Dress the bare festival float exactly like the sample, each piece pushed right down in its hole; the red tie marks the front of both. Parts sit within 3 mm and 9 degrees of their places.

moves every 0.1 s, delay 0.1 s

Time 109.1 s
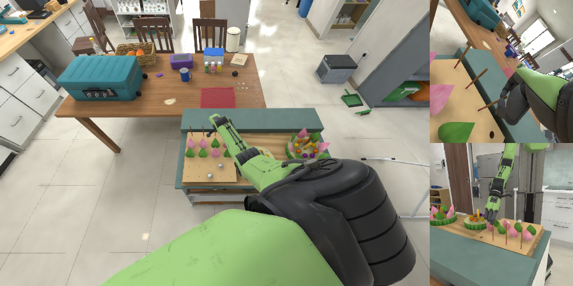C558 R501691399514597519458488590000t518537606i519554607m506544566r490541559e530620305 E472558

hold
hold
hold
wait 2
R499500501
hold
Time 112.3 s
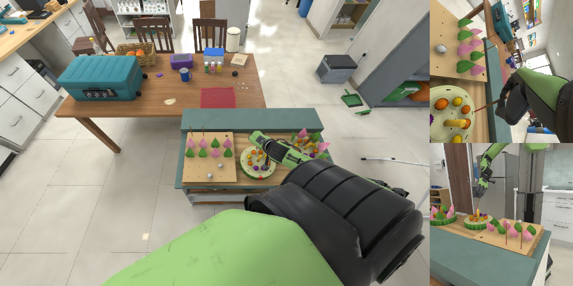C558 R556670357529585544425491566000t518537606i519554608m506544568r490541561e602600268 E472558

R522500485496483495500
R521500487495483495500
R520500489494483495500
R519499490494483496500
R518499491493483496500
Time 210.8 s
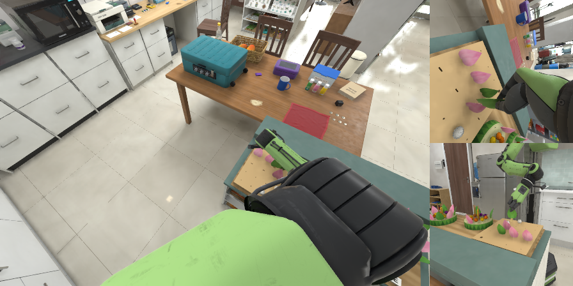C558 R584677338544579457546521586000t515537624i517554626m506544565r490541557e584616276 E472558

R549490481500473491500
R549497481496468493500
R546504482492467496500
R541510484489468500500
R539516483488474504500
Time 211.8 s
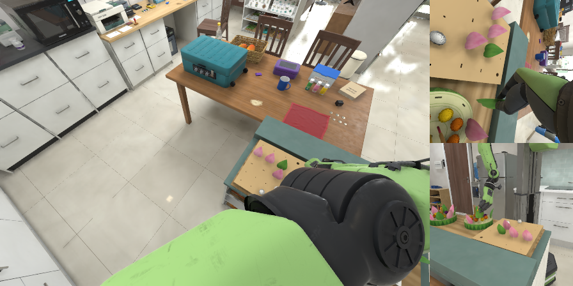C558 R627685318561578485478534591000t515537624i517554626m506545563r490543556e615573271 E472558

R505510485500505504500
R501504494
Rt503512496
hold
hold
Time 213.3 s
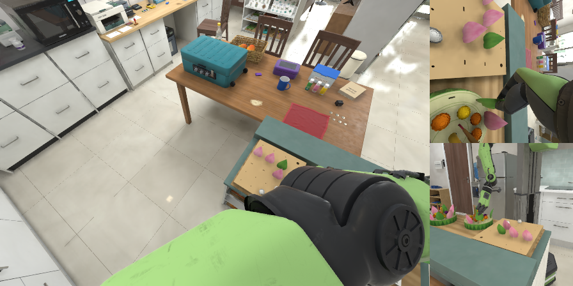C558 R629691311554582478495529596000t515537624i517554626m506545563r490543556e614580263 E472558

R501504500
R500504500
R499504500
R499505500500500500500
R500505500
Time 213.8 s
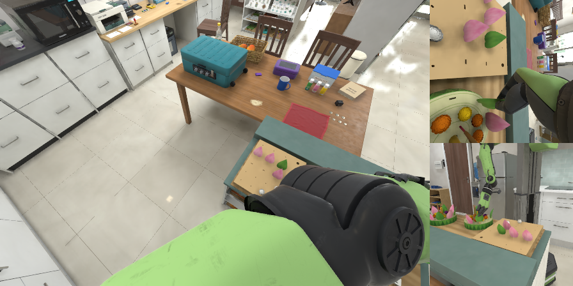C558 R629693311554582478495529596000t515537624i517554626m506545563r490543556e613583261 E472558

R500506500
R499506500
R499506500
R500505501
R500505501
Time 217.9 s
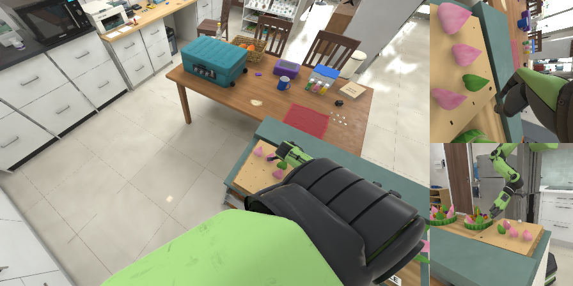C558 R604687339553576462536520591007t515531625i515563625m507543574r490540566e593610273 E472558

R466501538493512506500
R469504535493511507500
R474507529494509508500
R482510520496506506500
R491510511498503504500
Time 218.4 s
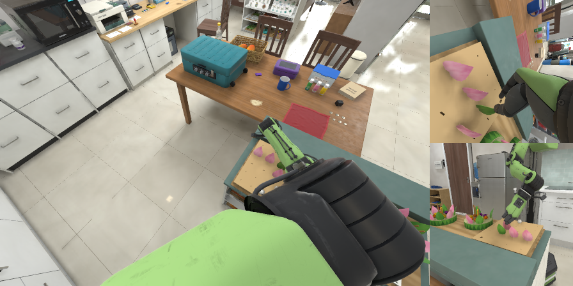C558 R587689356534574443552536578007t515531625i515563625m507543574r490540566e569617296 E472558

R497507504500501502500
hold
R500500499
hold
hold
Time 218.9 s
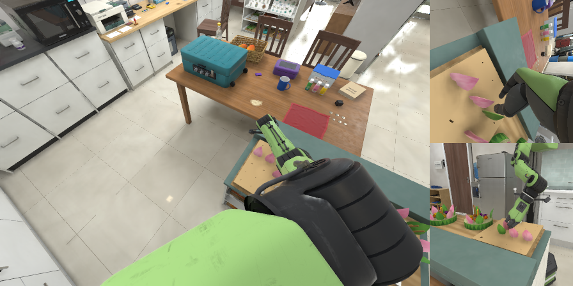C558 R584692359530575441552539576007t515531625i515563625m507543574r490540566e564616302 E472558

R500505498500501500500t500499500i500501500
R500510496500501501500
R498514494
R496514495500500502500
R496514495500500502500
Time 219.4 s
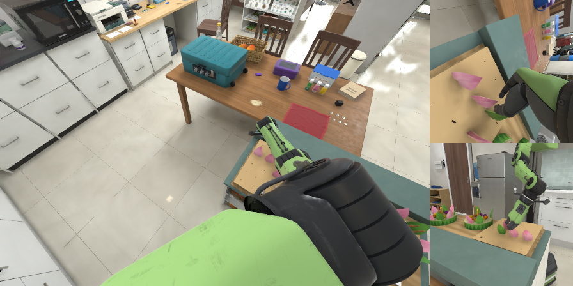C558 R584695358528575440552540575009t515530625i515564625m507543574r490540566e563617301 E472558

R497511496
R498506498501500501500
hold
hold
R500500499
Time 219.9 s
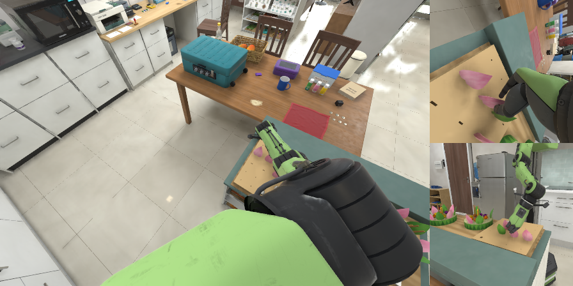C558 R583700356527576441552541575009t515530625i515564625m507543574r490540566e561618301 E472558

Rt500505500i500497500
R500500500t500506500i500496500
Ri500496500
Rt500505500i501495500
Rt500505500i501495500
Rt500505500i501495500
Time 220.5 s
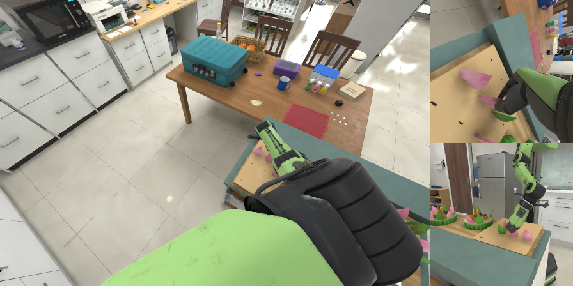C558 R583700356527576441552541575001t515535625i516560625m507543574r490540566e561618301 E472558

Rt499500499i500495500
Rt500504498i500497499
Rt501509497i501493497m500500498r500500498
Rt502515495i502490495m500500497r500500497
R500499499t501513496m500500497
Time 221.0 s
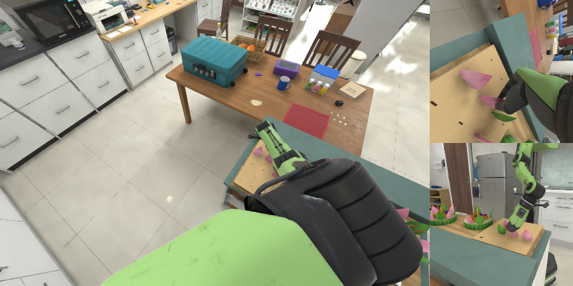C558 R583700356527576441552541575000t515538624i516556625m507543574r490540566e561618301 E472558

R499492500500500499500m500500497r500500497
R498485501499500498500m500500497r500500497
R498480501499500497500i502489496m500500497
R498477500500499497500m500500497r500500497
R497470498500498496500
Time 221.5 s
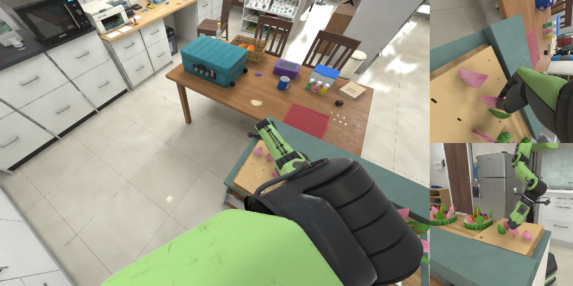C558 R583695356529575440552540575000t515539624i516556625m507543569r490540561e563618299 E472558

R497464495500497495500m500500497r500501497
R499460489501495494500
R501461481500493493500m500500497r500501498
R505473472499490493500
R508486466498487494500
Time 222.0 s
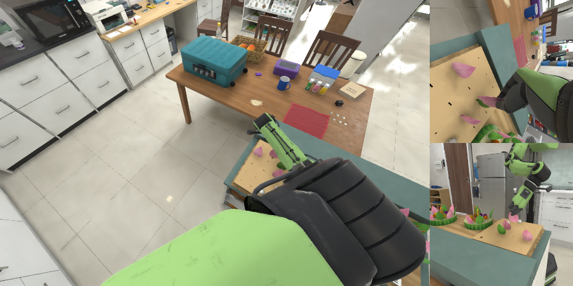C558 R582679353538573444551534579000t515539624i517556625m507544565r490541557e574617291 E472558

R509496464497476496500t502511496m500501499r500501499
R506500465496464498500
R502501469495457500500
R499501473495455501500
R498503477494454501500
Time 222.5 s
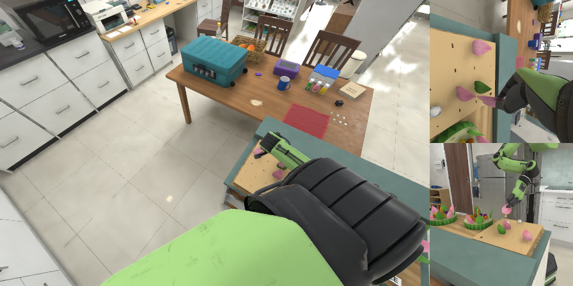C558 R587673336567568469508536593000t515539624i517556625m507544563r490543556e593610271 E472558

R498504479492454501500
R499506481491454501500
R500507482490455501500
R502508483489457502500
R503510486489459504500
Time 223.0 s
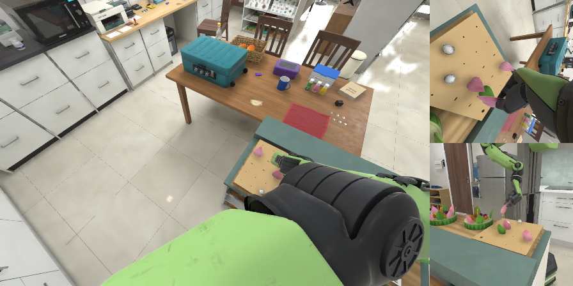C558 R586674328571567519439547564000t515539624i517556625m507545563r490543556e611586266 E472558

R505511489489463506500
R507512492491468507500
R508513494496480508500
R509513496500491508500
R506508497
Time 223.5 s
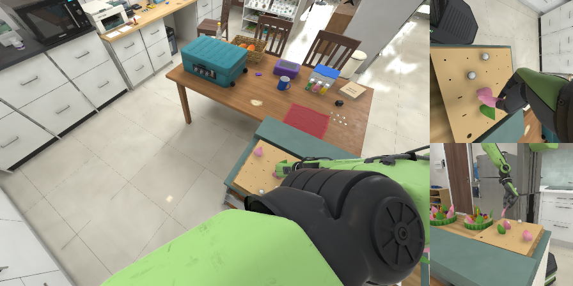C558 R587681323544578544411545510000t515539624i517556625m507545563r490543556e616569275 E472558

R503503499501499502500
hold
hold
hold
hold
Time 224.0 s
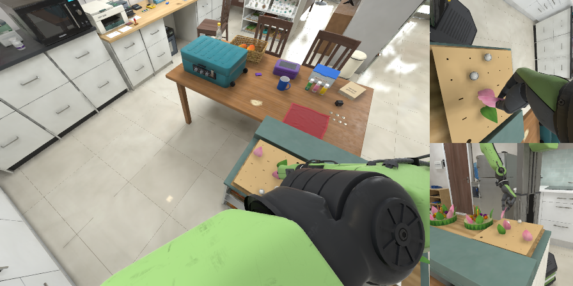C558 R589683322539580546409540508000t515539624i517556625m507545563r490543556e616571272 E472558

hold
hold
hold
R500500500 B500500499
B500500490
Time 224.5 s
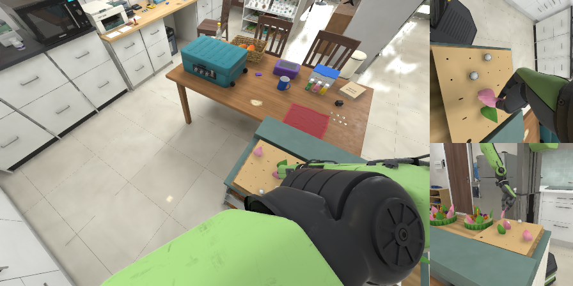C558 R589683322539579546409540508000t515539624i517556625m507545563r490543556e616571272 E472558

B500500473
B500500454
R501500498 B500500441
B500500436
R501500499t503511497r500501500 B500500439
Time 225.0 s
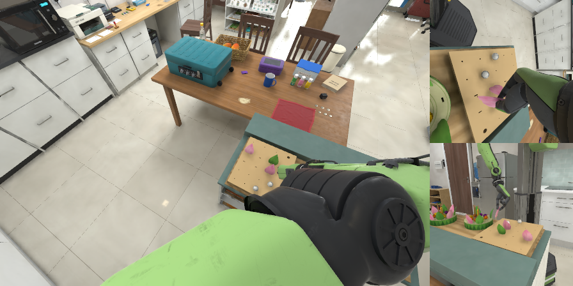C558 R589683322540579546409541508000t515539624i517556625m507545563r490543556e616571272 E472558

R500500500500501500500 B500500449
B500500465
R498499501500500500500 B500500484
hold
hold
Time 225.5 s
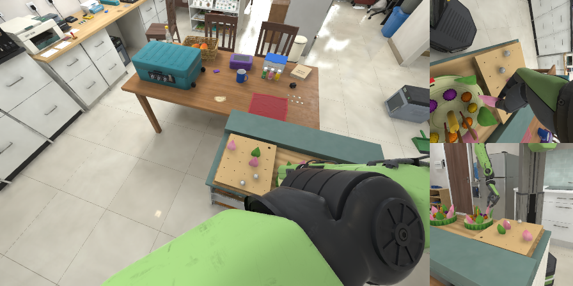C558 R589683322540580546409540509000t516539625i517556625m507545563r490543556e616571273 E472558

hold
hold
hold
R496500504503504500500
R492502509505509499500
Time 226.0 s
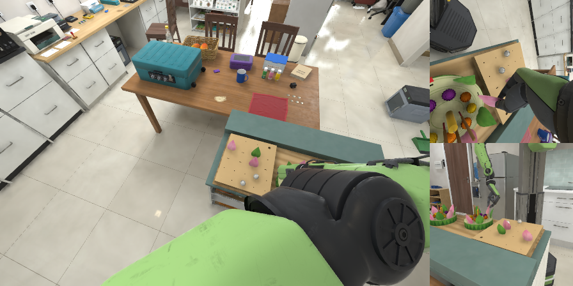C558 R589683322540580546409540508000t516539625i517556625m507545563r490543556e616571273 E472558

R492506509506512500500
R494511506506513501500
R497514503505513501500
R499514502503511501500
R500509501
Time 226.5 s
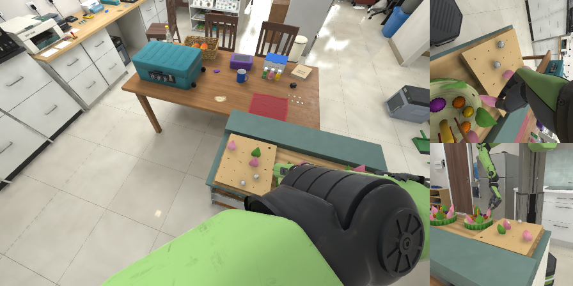C558 R587687326548576544413538530000t516539625i517556625m507545563r490543556e613584261 E472558

hold
R500500500500500500500
hold
hold
R501500498
R502501497499500501500
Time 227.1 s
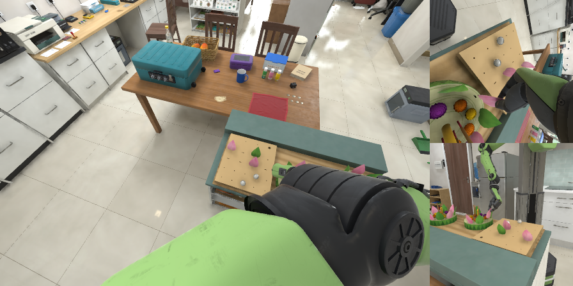C558 R587689326550576542414537535000t516539625i517556625m507545563r490543556e611588259 E472558

R503501496
R502502496
R501502497
R500503499
R500503500
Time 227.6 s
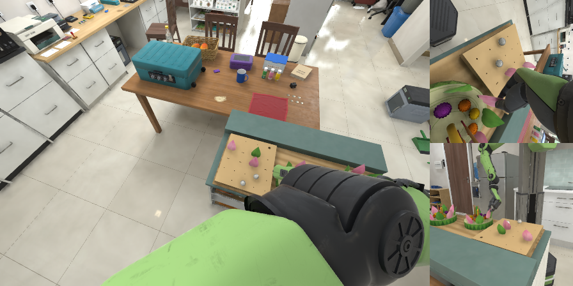C558 R588690324549576542414537535000t516539625i517556625m507545563r490543556e611587258 E472558

R500504500501500500500
R500504500
R500504500501500500500
R499504500
R499505500
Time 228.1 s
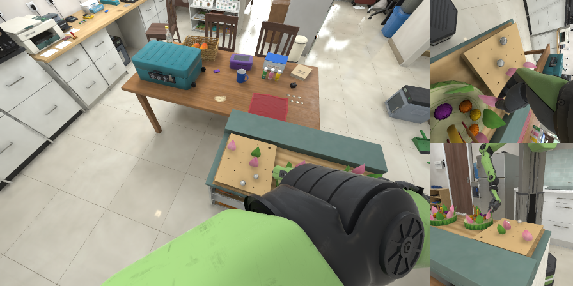C558 R588692324549576543414536535000t516539625i517556625m507545563r490543556e610590256 E472558

R500505499501500500500
R500505499
R500506499
R499506499501500500500
R499506499
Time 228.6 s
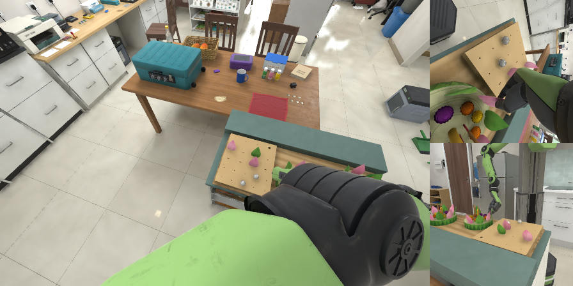C558 R588695324549575544414536536000t516539625i517556625m507545563r490543556e608593254 E472558

R499505500
R500505499
R500503500500500500500
hold
R501501499
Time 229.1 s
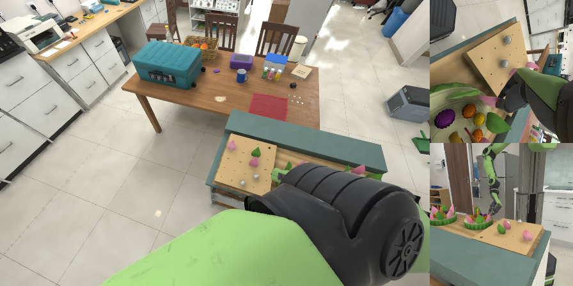C558 R588697324549575545414535536000t515539624i517556625m507545563r490543556e606596252 E472558

hold
R501501499t502509497i501491497
Rt501503499i500497499
R501500499t500499500i500501500
R501499499t500498500i500502500
R500498500t501497500i500503500
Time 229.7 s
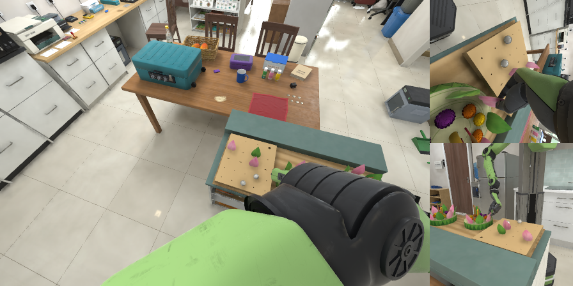C558 R588697324549575545414535536000t515538625i516558625m507545563r490543556e606596252 E472558

R498494501t501496500i500504500
R495487502499500499500t500494500i499505500m500498503r500498504
R493482503498500499500t500495500i499502500m500499507r500499505
R490480505498501500500i499501500m500499507r500499505
R485483511500507501500m500500503r500499505
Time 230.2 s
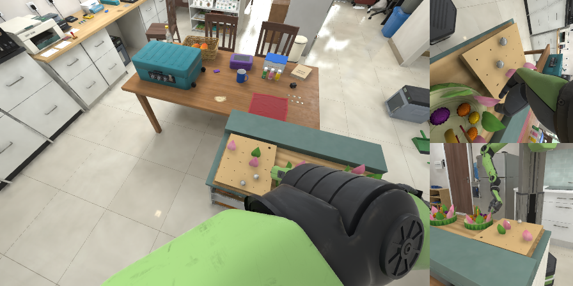C558 R586692325550575543414537535006t515531625i515563625m507543568r490542560e609592255 E472558

R478487520502515501500m500500502r500499505
R469492531504527504500m499500502r500499504
R462495538504537507500
R458498543502542510500m500500502r500499501
R458498545501542513500m500500502
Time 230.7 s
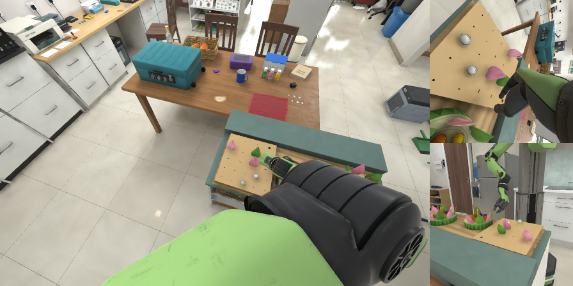C558 R572687337558578522435529570007t515531624i515563625m506543571r490541565e600604258 E472558

R460498546499541514500
R462498545498539514500m500501502
R462498544497536514500
R462498543497534514500
R462498543497531513500
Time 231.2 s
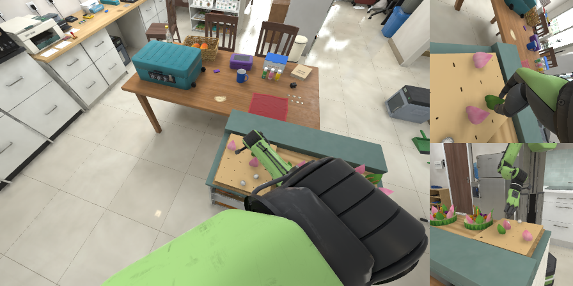C558 R550687359539591483490522597007t515531624i515563625m507543574r490540566e570625276 E472558

R462499542496528512500
R464502540496524511500
R468505536497519510500
R477509526498513507500
R486511515498508505500
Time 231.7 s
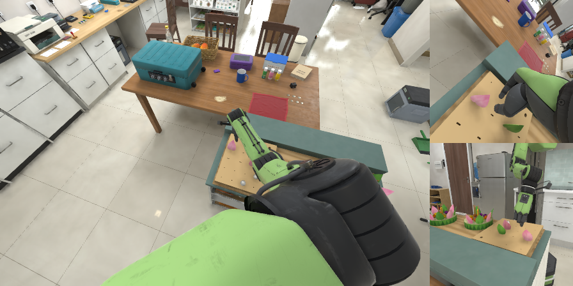C558 R532688377510594466526530592007t515531624i515563625m507544574r490540566e545622301 E472558

R494509506
R499503502500501501500
R501500500
hold
hold
hold
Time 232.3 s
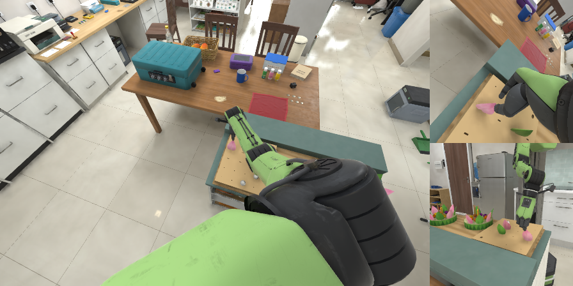C558 R528691381504593464531534589007t515531624i515563625m507544574r490540566e539618308 E472558

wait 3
R500505498t500498500i500502500
R499511496500500501500
R498515494t500499500i500501500
R498514494500500501500
R498513494500500501500
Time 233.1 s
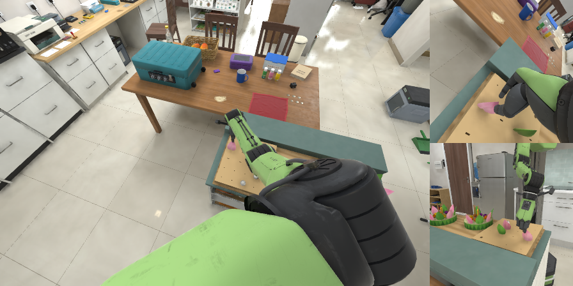C558 R528695379503593464531534589010t515529625i515564625m506544574r490540566e539618307 E472558

R498511495
R499507496
hold
hold
hold
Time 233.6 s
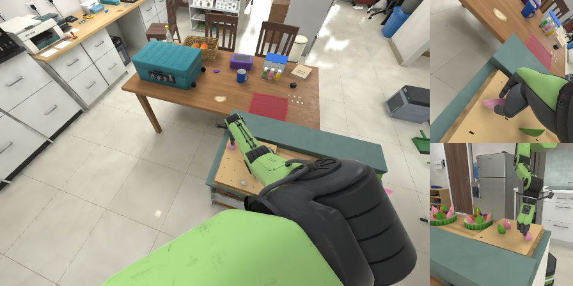C558 R527700377502593464530534589009t515529624i515564625m506544574r490540566e538619306 E472558

Rt500506500i500496500
hold
Ri500496500
Rt500505500i501495500
Rt500505500
Rt500505500i501495500
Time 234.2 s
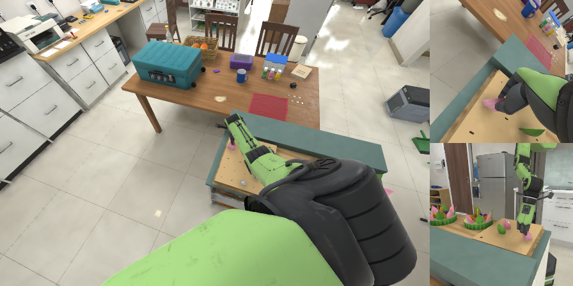C558 R527700377502593464530534589000t515537625i516558625m506544574r490540566e538619306 E472558

Rt500502500i500498500
Rt500505498i500495498m500500499
Rt501509496i501491496m500500497r500500497
R500501500t501512495i502489495
R500496500m500500497r500500497
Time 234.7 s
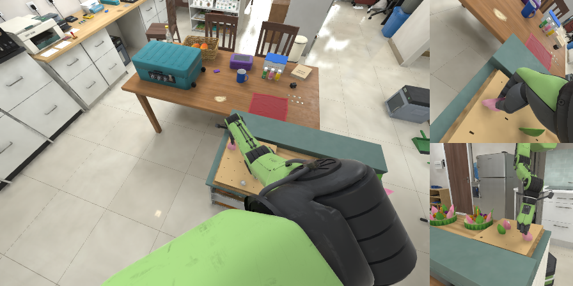C558 R527700377502593464530534589000t515539624i516556625m507544572r490540564e538619306 E472558

R499488500m500500497r500500497
R499481500500501499500i502490497m500500497
R499477499500502499500m500500497r500500497
R499472496502509500500
R499465490503521502500i501489496m500500497r500501497
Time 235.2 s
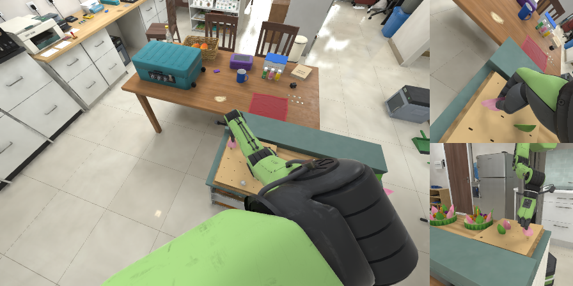C558 R527691377502593464533533588000t515539624i517556625m507544568r490540560e540620304 E472558

R495464482505532504500
R488468472505541507500t502510497m500500497r500501498
R482478464505546509500
R478486461504549510500m500501497r500501499
R475494460503549510500
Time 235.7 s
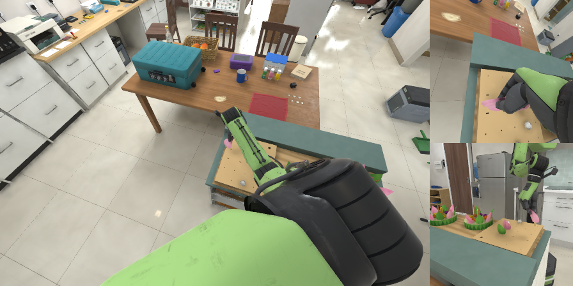C558 R521676365473594482577533554000t515539624i516556625m507544564r490541557e546626294 E472558

R471499460501549511500
R468502461500549510500t502511496r500501499
R464503461498550510500
R461503462496547509500
R459501465494542508500
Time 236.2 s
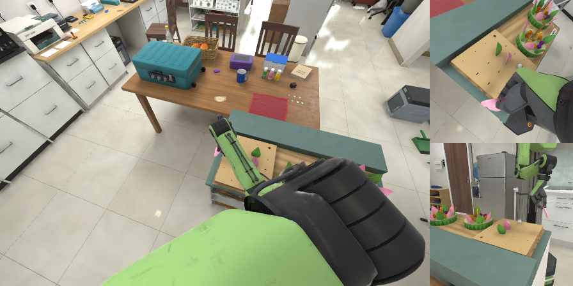C558 R505676347455588517585548478000t515539624i516556625m507545563r490543556e538631280 E472558

R464500471494533506500
R472500479495523504500
R483500488496513502500
R492500495498505501500
hold
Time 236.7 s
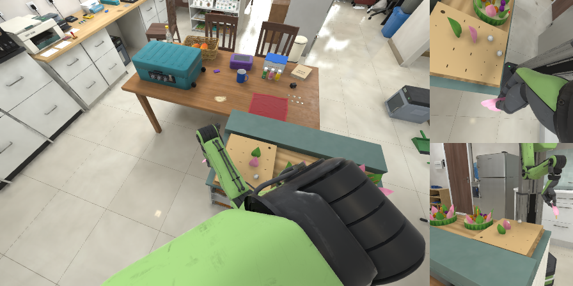C558 R492675336459586530563550441000t515539624i516556625m507545563r490543556e526633273 E472558

hold
hold
B500500498
B500500492
B500500483
R500500500 B500500473
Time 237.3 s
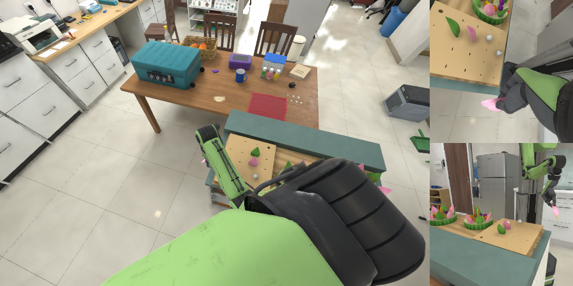C558 R491676336459586529563550441000t515539624i516556625m507545563r490543556e525633272 E472558

B500500464
B500500456
B500500449
B500500441
R501500500 B500500435
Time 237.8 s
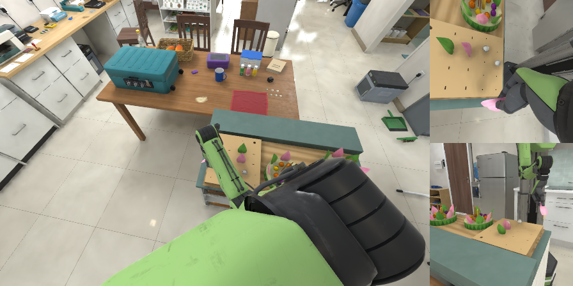C558 R491676336459586529563550441000t515539624i516556625m507545563r490543556e524633273 E472558

B500500429
B500500424
B500500420
B500500417
B500500414
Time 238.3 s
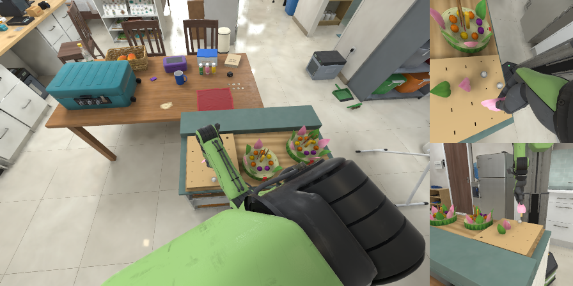C558 R491676336459586529563550441000t515539624i516556625m507545563r490543556e524633273 E472558

B500500413
B500500413
B500500414
B500500416
B500500419
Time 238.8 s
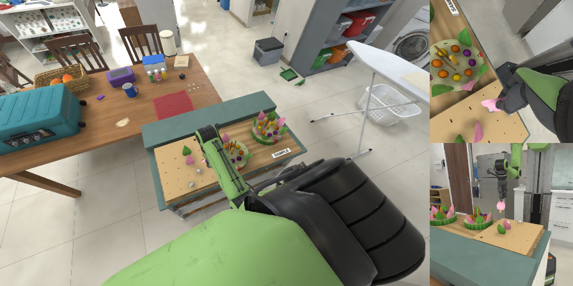C558 R491676336459586529563550441000t515539624i516556625m507545563r490543556e524633273 E472558

B500500423
B500500427
B500500434
B500500440
B500500447
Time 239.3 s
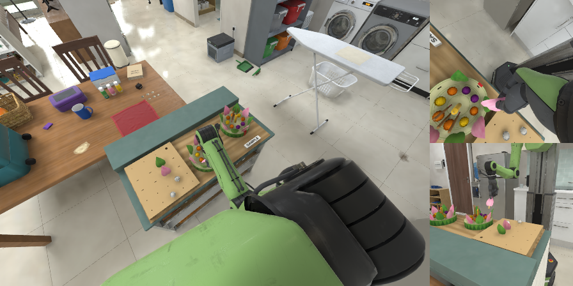C558 R491676336459586529563550441000t515539624i516556625m507545563r490543556e524633273 E472558

B500500454
B500500463
B500500472
R499500500 B500500481
B500500490
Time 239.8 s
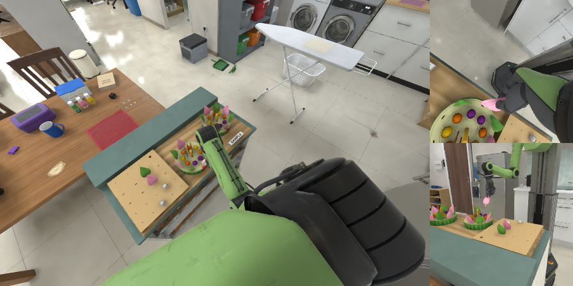C558 R491676336459586529563550441000t515539624i516556625m507545563r490543556e525633272 E472558

hold
hold
R499500500 B500500500
R494501498499500501500
R489504497497501501500
R487511500493501498500
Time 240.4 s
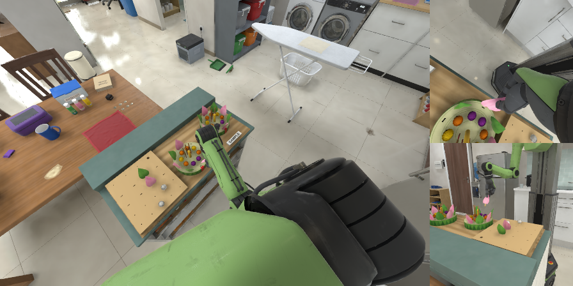C558 R490676336458586529563550440000t515539624i516556625m507545563r490543556e525633272 E472558

R488518504490501496500
R489522508489501494500
R492522508489501493500
R495518506491501494500
R497514503495501496500
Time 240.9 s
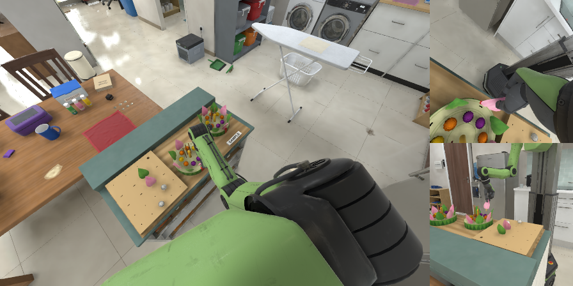C558 R485685337465593515564535432000t515539624i516556625m507545563r490543556e517629282 E472558

R499508501
hold
R500500500500500500500
R500500500
hold
